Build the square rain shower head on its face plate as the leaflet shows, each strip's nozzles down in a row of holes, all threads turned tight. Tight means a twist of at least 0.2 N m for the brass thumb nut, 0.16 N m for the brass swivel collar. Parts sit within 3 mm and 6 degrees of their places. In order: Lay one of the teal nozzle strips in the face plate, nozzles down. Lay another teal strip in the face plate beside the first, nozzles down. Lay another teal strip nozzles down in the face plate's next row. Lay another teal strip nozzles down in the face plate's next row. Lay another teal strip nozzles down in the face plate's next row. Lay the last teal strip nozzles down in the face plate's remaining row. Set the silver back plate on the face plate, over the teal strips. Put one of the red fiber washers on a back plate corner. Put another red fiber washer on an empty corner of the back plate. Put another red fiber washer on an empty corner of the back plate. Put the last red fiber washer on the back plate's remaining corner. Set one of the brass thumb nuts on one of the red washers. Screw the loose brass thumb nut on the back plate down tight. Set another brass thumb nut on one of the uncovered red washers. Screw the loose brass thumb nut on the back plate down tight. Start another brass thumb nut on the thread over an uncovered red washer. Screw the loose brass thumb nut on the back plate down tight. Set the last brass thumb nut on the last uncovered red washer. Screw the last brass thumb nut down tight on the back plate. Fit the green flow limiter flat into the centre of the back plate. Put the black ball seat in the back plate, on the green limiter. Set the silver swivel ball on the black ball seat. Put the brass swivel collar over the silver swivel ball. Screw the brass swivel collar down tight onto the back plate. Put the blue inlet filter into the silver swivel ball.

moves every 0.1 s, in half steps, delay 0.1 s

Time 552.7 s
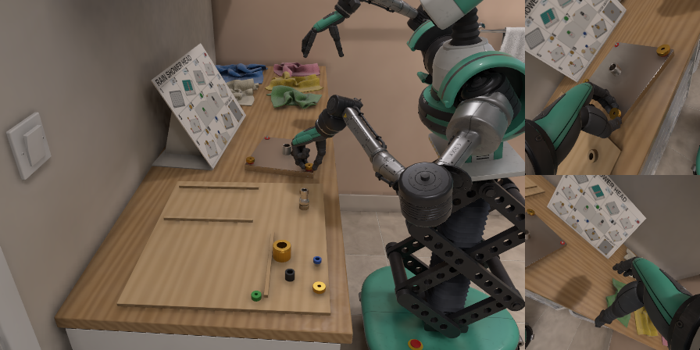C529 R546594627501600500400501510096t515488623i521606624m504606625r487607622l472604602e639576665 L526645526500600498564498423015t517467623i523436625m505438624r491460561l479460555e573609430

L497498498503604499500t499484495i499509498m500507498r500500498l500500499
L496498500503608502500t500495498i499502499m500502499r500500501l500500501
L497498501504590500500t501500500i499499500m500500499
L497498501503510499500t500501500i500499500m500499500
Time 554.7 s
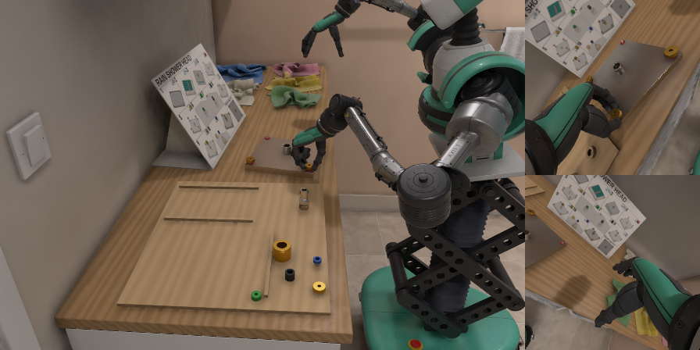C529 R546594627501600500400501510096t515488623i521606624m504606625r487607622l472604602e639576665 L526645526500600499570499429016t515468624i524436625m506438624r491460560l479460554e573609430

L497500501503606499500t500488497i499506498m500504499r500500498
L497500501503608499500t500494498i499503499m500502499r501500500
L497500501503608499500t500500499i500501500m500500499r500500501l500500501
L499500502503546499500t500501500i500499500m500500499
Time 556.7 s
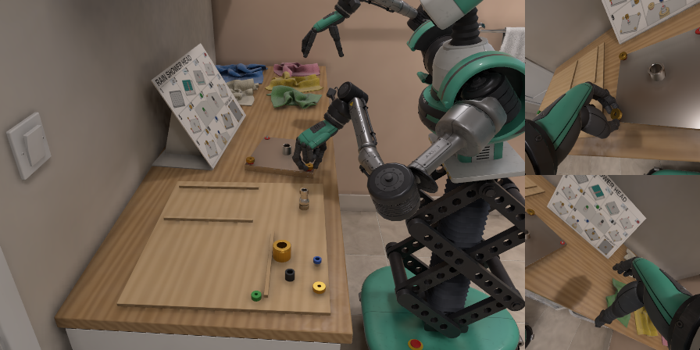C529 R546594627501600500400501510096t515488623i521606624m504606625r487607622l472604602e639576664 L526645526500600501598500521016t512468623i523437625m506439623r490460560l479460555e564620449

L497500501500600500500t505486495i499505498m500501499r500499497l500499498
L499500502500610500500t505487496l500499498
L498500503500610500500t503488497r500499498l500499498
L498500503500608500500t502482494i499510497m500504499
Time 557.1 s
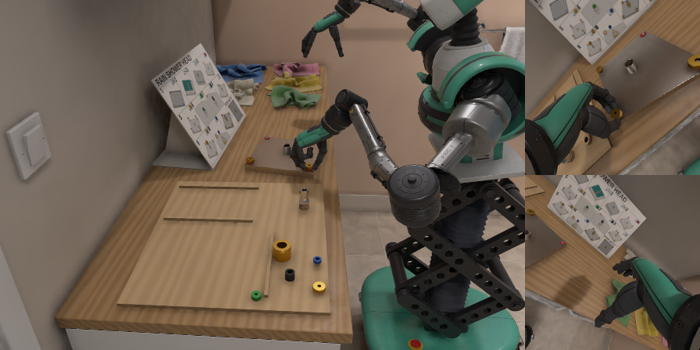C529 R546594627500600500400501510096t515488623i521606624m504606625r487607622l472604602e639576664 L526645526500600499587499451017t516468623i523435625m505438623r490459557l478459552e572612432

L499498502503606499500t500476491i499513496m500507498r500498499
L499498502503604499500t499475490
L499500502503604499500t499485495i499508498m500504498r500499500
L500500504502608501500t499498500i499501500m500500499r500501500
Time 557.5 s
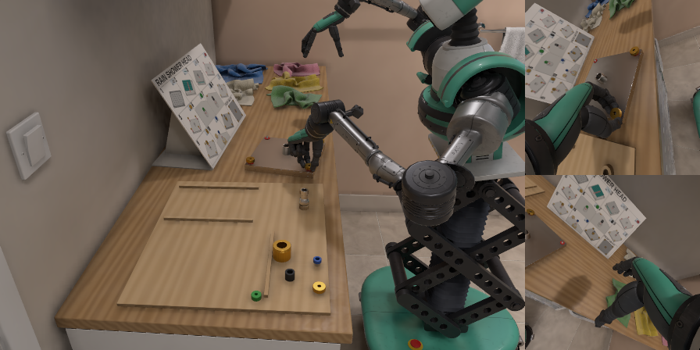C529 R546594627501600500400501510096t515488623i521606624m504606625r487607622l472604602e639576665 L526645526500600499527499404016t519468624i524435625m505439623r490457556l478459551e571609432

L502500501500482500500t500502500i500500499m500498500
Lt499502500i500500499m500496501r500501500
hold
hold
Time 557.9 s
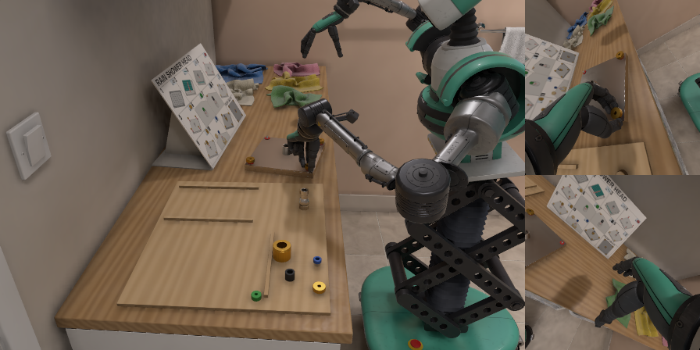C529 R546594628501600500400501510096t515488623i521606624m504606625r487607622l472604602e639576665 L526645526500600499525499403020t518471624i523433624m505437623r490458556l478459551e572609431

hold
L502500501t500502500i500498501m501497500
L504500500500494500500t500503500i500497501
L504500500500458500500t500503500i500498500m500498500
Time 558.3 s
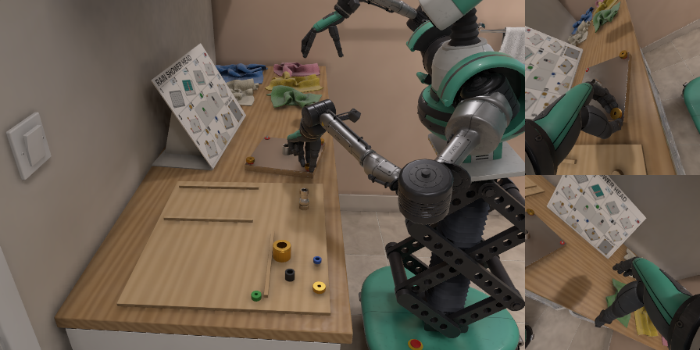C529 R546594628501600500400501510096t515488623i521606624m504606625r487607622l472604602e639576665 L526645526500600499525499403023t518472624i523432625m505435623r490459556l478459551e572609431

L503500499498420499500t499503500m500498501r500501502l500501501
L503500499500404500500t498503500m500497501r500501504l500501503
L502498501500400500500i500499501r500501507
L500498500500398500500m501497501l501501505
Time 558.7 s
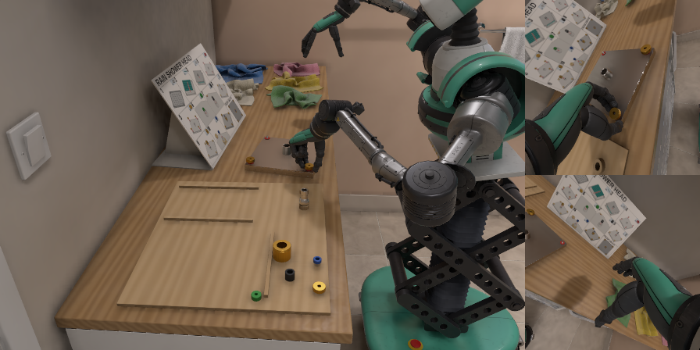C529 R546594627501600500400501510096t515488623i521606624m504606625r487607622l472604602e639576665 L526645526501600499574499433029t516475624i523431624m506432624r490460559l478460553e572611432

L499498502500406500500t499501501r500500504l501501504
L499498502499442502500l500500503
L500498500497478501500r500500502l500500502
Ll500500502
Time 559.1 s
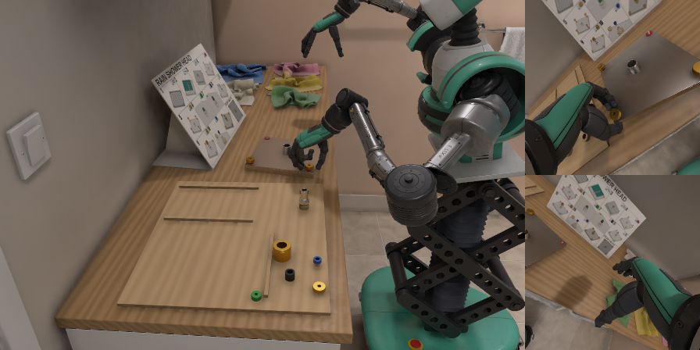C529 R546594628501600500400501510096t515488623i521606624m504606625r487607622l472604602e639576665 L526645526501600501598500482032t515477625i523430625m506430625r491460564l478460558e568616439

Lt500498500i500502500m500502500
L500500500t500494499
Lt500499500
hold
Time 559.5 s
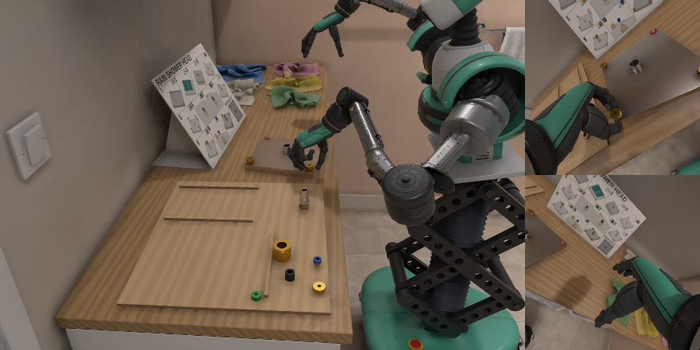C529 R546594627501600500400501510096t515488623i521606624m504606625r487607622l472604602e639576665 L526645526501600500598499482027t515473624i523432625m506431625r490460565l478461559e567616440

hold
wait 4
L499500502
Lt500495500i501504500m500504500
Lt500489498i500505499m500504499l501500499
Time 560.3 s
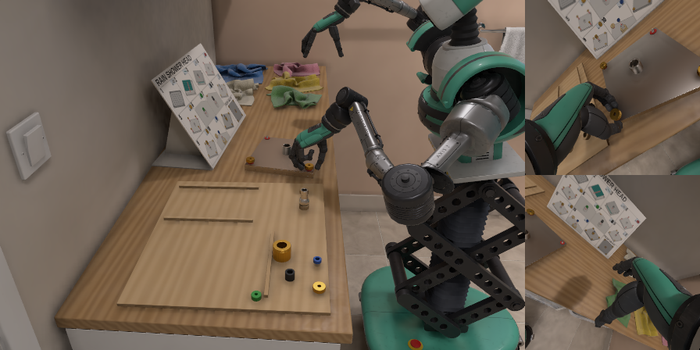C529 R546594628501600500400501510096t515488623i521606624m504606625r487607622l472604602e639576665 L526645526501600500598499482027t515474625i523433625m506433625r490460565l478461559e567616440

Lt500497500i500502500m500501500l501500500
Lt500494498i499503499m500502499
L498500499500526500500t502479493i499510497m499509497r500500498l500500499
L498500499500570500500t504465484i498518494m499516493r500500497l500500497
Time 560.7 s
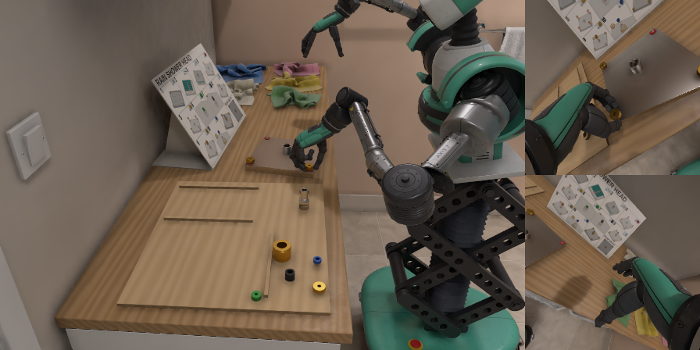C529 R546594628501600500400501510096t515488623i521606624m504606625r487607622l472604602e639576665 L526645526501600499597499475018t515470624i523436625m506436624r491460565l479461559e568615438

L498498499502598501500t505462481i498519493m499517492
L498498499503606499500t503462481i497519493r500500497l500500498
L497498501503606499500t500464482i496520492m500515493r500500497l500500498
L499496502504604500500t496465483i496521492l501499498
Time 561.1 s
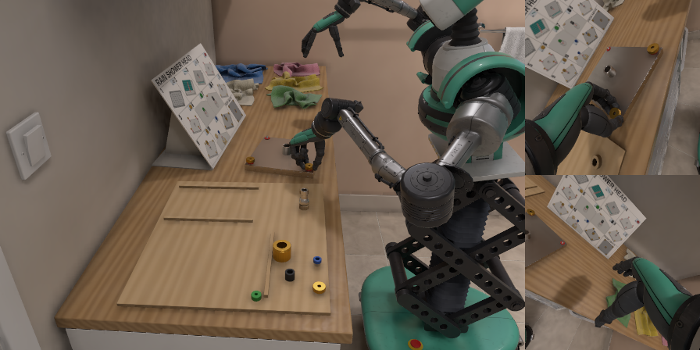C529 R546594627501600500400501510096t515488623i521606624m504606625r487607622l472604602e639576664 L526645526501600498553498415012t525465623i524436625m505441623r491460561l479460556e573610430

L499496502504606500500t491467483i497522491m501511495r499500497l501499498
L501496503503608499500t488468484l500499498
L502496504503594499500t495481492i497514495m501504498r500500499l500500499
L503498499500496500500t494499500i498503499m500497500r501500501l500501501
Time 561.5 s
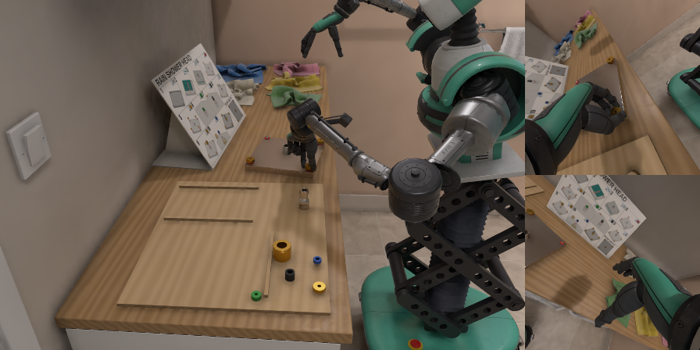C529 R545594628501600500400501510096t515488623i521606624m504606625r487607622l472604602e639576665 L525645526501600500481500402004t533460621i525436625m505445622r490460559l479459553e566611438

Lt494505502i499498501m500496501
Lt494504501i499498500m500496501r500500501
Lt496504501i499498500m500498500
Lt498503500i499498500m500498500
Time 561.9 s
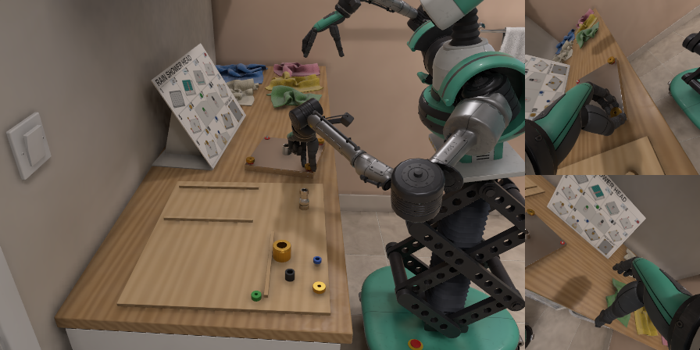C529 R546594627500600500400500510096t515488623i521606624m504606625r487607622l472604602e639576665 L525645526501600500499500400015t529466623i524432626m505440623r491460560l479460554e569611435

Lt496505501m500497501r500500502l500500501
Lt492510501i500496500m501491502l500500502
Lt491508501i500497500m501491502l500500503
Lt492505501i500500499m501494502r499500502
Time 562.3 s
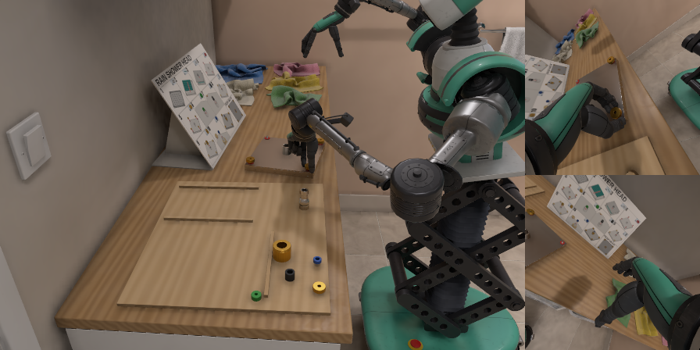C529 R546594627501600500400501510096t515488623i521606624m504606625r487607622l472604602e639576665 L525645526501600499499499400029t521475624i524429626m505432624r491460562l479460556e569611435

Lt495501501m501498501l500500502
L500488500t496500500i500501500r500500502l500500502
L500474500r500500502
L500476500r500500502
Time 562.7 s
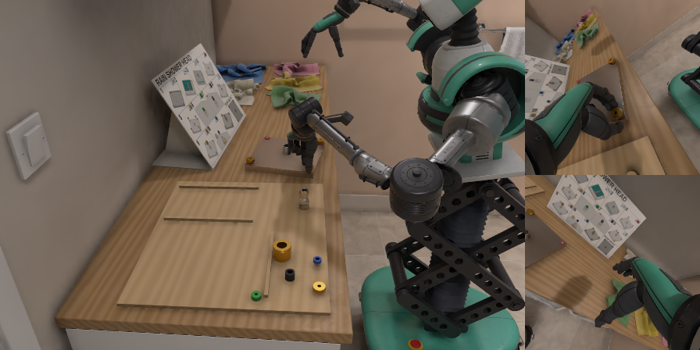C529 R546594627501600500400501510096t515488623i521606624m504606625r487607622l472604602e639576665 L525643526501600499499499400031t516476624i524430625m506430625r490460564l478460559e568610435

L500488500
hold
hold
L500482481500494500500i500501500m500501500
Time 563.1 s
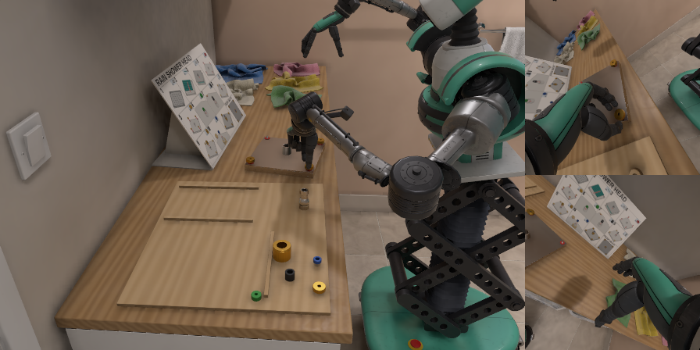C529 R546594627501600500400501510096t515488623i521606624m504606625r487607622l472604602e639576665 L525641526501600499499499400031t515476624i524430626m506430625r490460565l478460559e568609435

L500464461500488500500
L499456436500482500500
L497454419500478500500
L497456407500476500500
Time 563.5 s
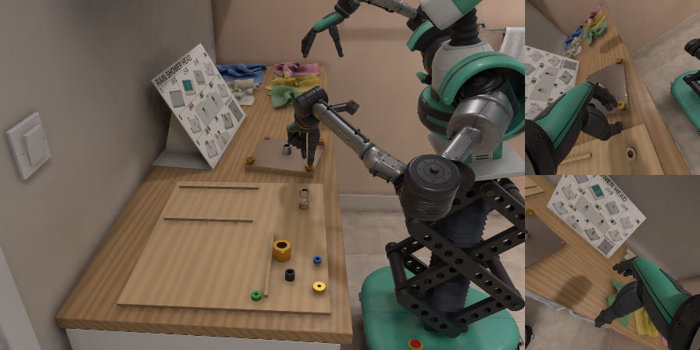C529 R546594627501600500400501510096t515488623i521606624m504606625r487607622l472604602e639576665 L525632513500600500512500401030t515476624i524431626m506431625r490460565l478460559e575604426

L496460402500476500500
L496464402498478499500
L496470402498478499500
L495474399500476500500
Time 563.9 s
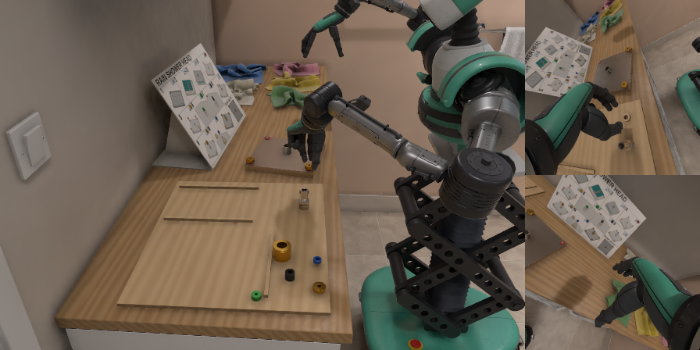C529 R546594627501600499400501510096t515488623i521606624m504606625r487607622l472604602e639576665 L524624491500600500529500404030t515476624i524431626m506431625r490460565l478460559e590594415

L495478396500476500500
L495484396498476499500
L496490397498476499500
L497496396500476500500
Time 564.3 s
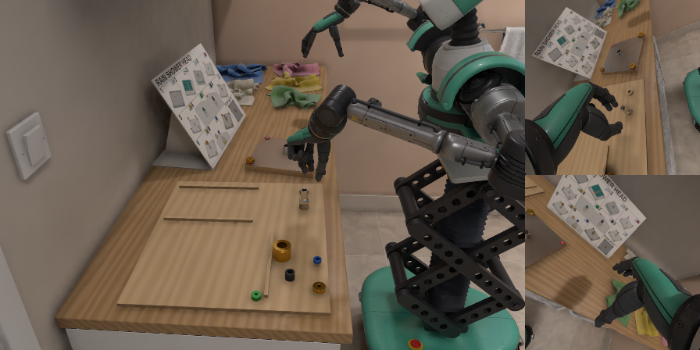C529 R546594627501600500400501510096t515488623i521606624m504606625r487607622l472604602e639576665 L524621471500600500544500410030t515476624i524431626m506431625r490460565l478460559e603585411

L496502395500476500500e554464495
L495508396500478500500e542472500
L495514396500478500500e537476501
L496526397498476499500
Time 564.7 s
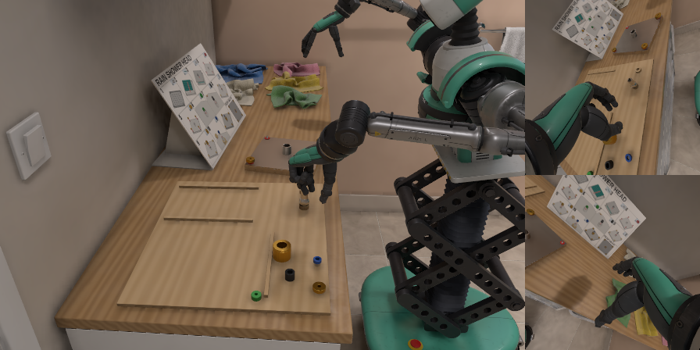C529 R546594627501600500400501510096t515488623i521606624m504606625r487607622l472604602e639576665 L523622446500600500561500421030t515476624i524431626m506431625r490460565l478460559e617575410

L494530401498476499500
L497540405498476499500
L496548409499476502500
L497554416499476502500
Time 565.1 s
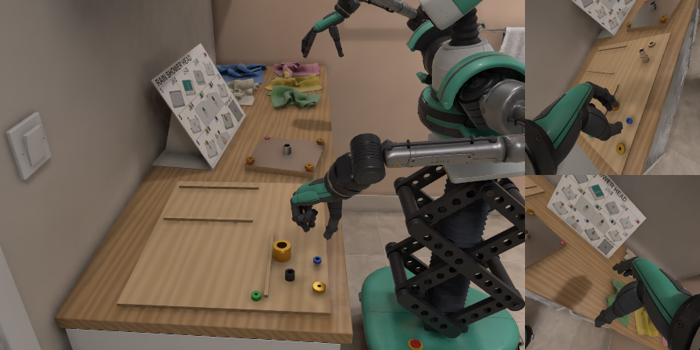C529 R546594627501600500400501510096t515488623i521606624m504606625r487607622l472604602e639576665 L522631424500600500574500433030t515476624i524431626m506431625r490460565l478460559e620573410

L498558426500478500500
L499548443500484500500
L499534462498488499500
L500518481
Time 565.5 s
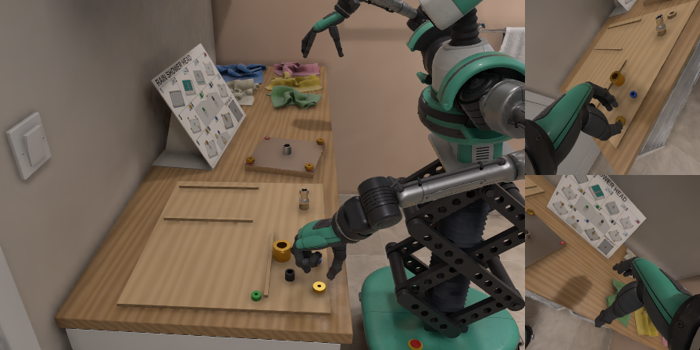C529 R546594627501600500400501510096t515488623i521606624m504606625r487607622l472604602e639576665 L522641412500600501583500444030t515476624i524431626m506431625r490460565l478460559e620574410

hold
L500498500499500502500
hold
hold
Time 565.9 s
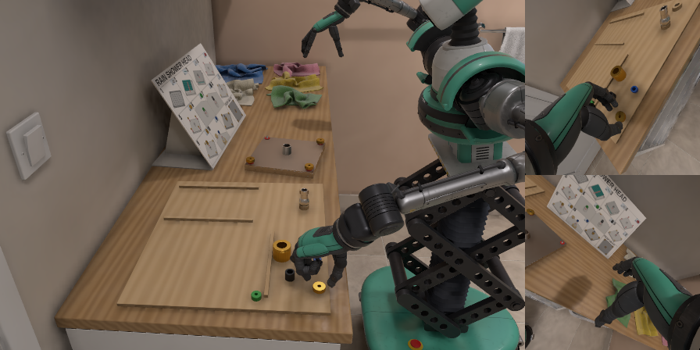C529 R546594627501600500400501510096t515488623i521606624m504606625r487607622l472604602e639576665 L522642411500600500583500444030t515476624i524431626m506431625r490460565l478460559e620574410

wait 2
L500510500
L501520498
L501522498
L498516499
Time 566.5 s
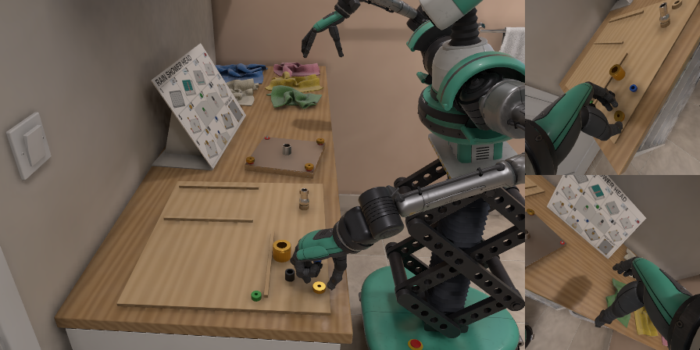C529 R546594627501600500400501510096t515488623i521606624m504606625r487607622l472604602e639576665 L522645410500600500583500444030t515476624i524431626m506431625r490460565l478460559e619575410

L500514500
L502514501
hold
hold
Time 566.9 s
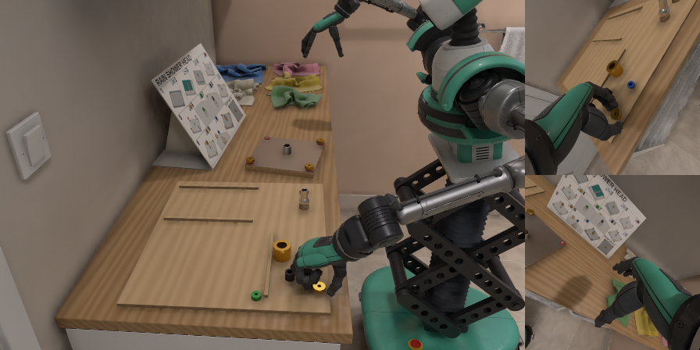C529 R546594627501600500400501510096t515488623i521606624m504606625r487607622l472604602e639576665 L522648410500600500583500444030t515476624i524431625m506431625r490460565l478460559e618575410

L500502500t500498500i500503500m500503500
Lt500496500i500505500m500505500
Li500505500m500505500
Lt500496500i500506500m500505500
Lt500496500i500507499m500505500
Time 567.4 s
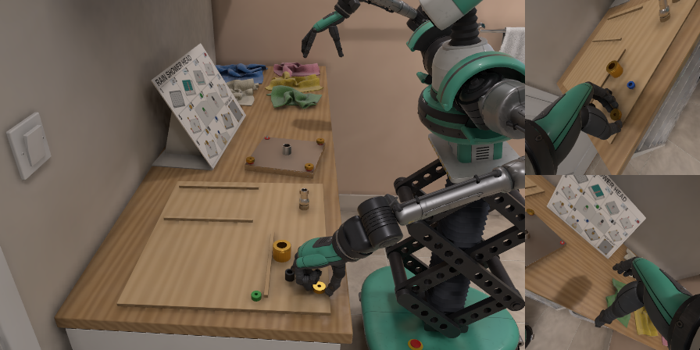C529 R546594628501600500400501510096t515488623i521606624m504606625r487607622l472604602e639576665 L522647411499600500583500444023t515473624i524433626m506436625r490460565l478460559e618575410

Li500508499m500505500
Lt500501500i500508499m500500499
Lt500497499i499502499m500503499
Lt501490498i499503499m500505498r500499499l501500499
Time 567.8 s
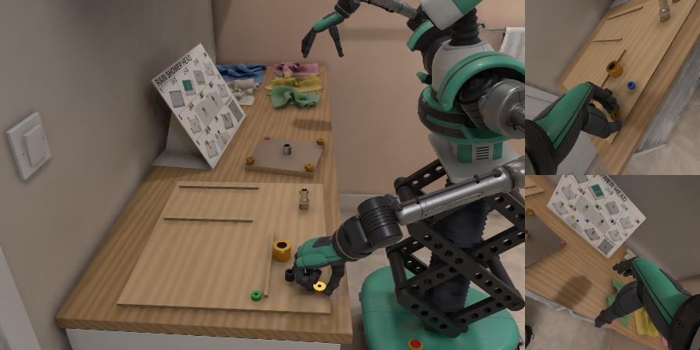C529 R546594628501600500400501510096t515488623i521606624m504606625r487607622l472604602e639576665 L522647411499600500583500444019t515472625i524438626m506438626r490460565l478460559e618575410

Lt501484496i499506498m500507498r500500497l501500497
Li499507498
Lt501485496i498509497m500508497r500500497
Li498509497r500500497l500500498
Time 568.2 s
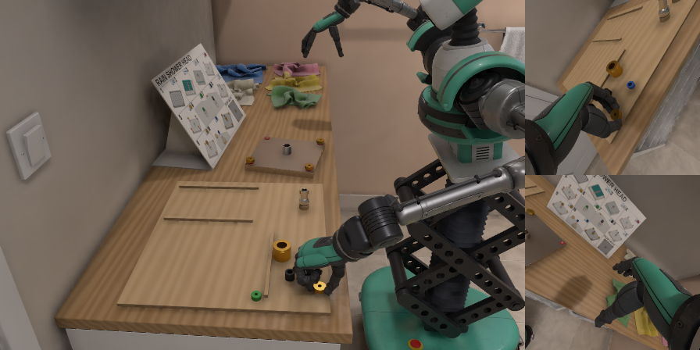C529 R546594628501600500400501510096t515488623i521606624m504606625r487607622l472604602e639576665 L522647411500600500583500444017t516470624i524437626m506438626r490460563l479460557e618575410

Ll500500498
Lr500500497l500499498
L500500500
L499486502m499508497r500499497l500499498
L500470507500498500500
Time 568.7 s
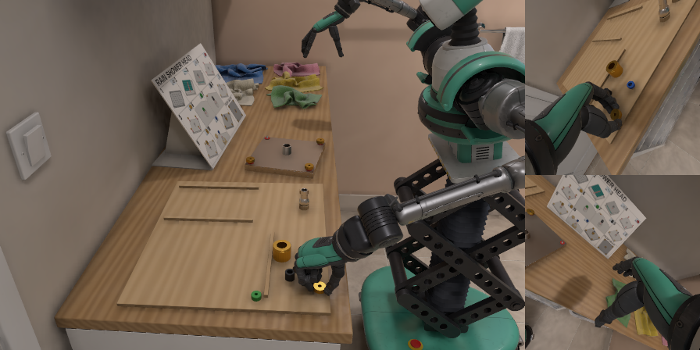C529 R546594628501600500400501510096t515488623i521606624m504606625r487607622l472604602e639576665 L522647411500600500583500444017t516470624i524438625m507439625r490460559l479459554e619575410

L498456527500494500500
L495450551500490500500i499508498m500507497r500499499l500499498
L492446572500486500500
L490446583500484500500
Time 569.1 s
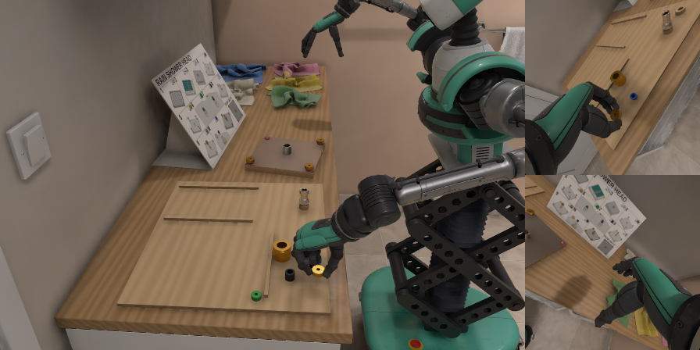C529 R546594627501600500400501510096t515488623i521606624m504606625r487607622l472604602e639576665 L521638418500600500586500449017t516470624i524438626m506439625r490459557l478458552e622571410

L489446589501484498500r499499499
L489450592501484498500
L489454592502482501500
L488456593502482501500
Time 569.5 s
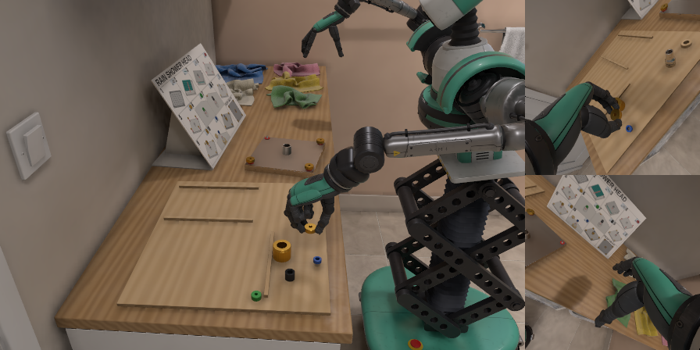C529 R546594627501600500400501510096t515488623i521606624m504606625r487607622l472604602e639576665 L518627438500600499592500460017t516470624i524438626m506439625r490458556l478458551e621568411

L489458596500484500500
L488462598500484500500
L488466598503484499500
L486468597503484499500
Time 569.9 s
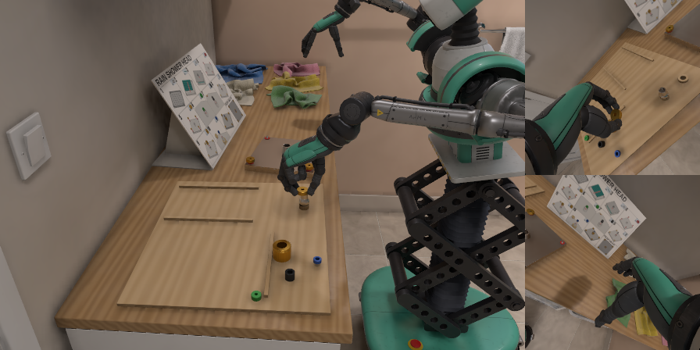C529 R546594628501600500400501510096t515488623i521606624m504606625r487607622l472604602e639576665 L515618459500600499596500472017t516470624i524438626m506439625r490458556l478458551e610577410

L486470597500482500500e384634526
L486472597499482502500
L486474601499484502500
L488480605500484500500
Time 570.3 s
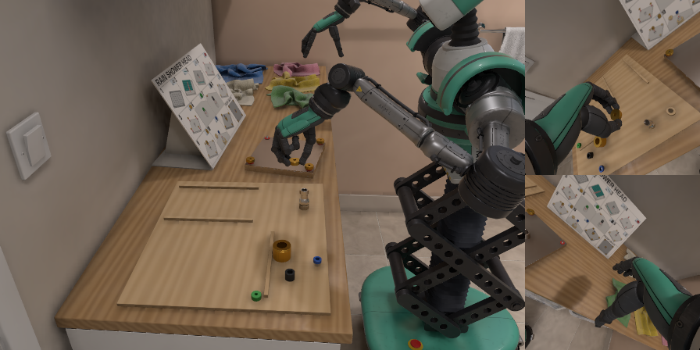C529 R546594627501600500400501510096t515488623i521606624m504606625r487607622l472604602e639577665 L512612480500600501599501485017t516470624i524438626m506439625r490458556l478458551e584601419

L490484606498484499500
L488488605498484499500
L487494604500484500500e419492584
L488500605500484500500e432466574
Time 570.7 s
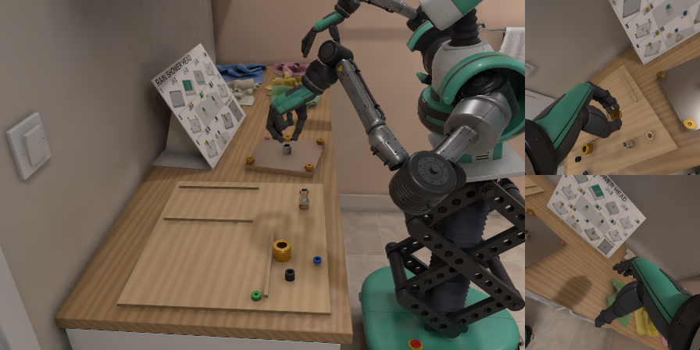C529 R546594628501600500400501510096t515488623i521606624m504606625r487607622l472604602e639577665 L509609503500600500600500498017t516470624i524438626m506439625r490458556l478458551e563604438

L489504603500484500500e442452570
L488510602500484500500e449446570
L489518600502484501500e456454576
L490522599502484501500e463460581
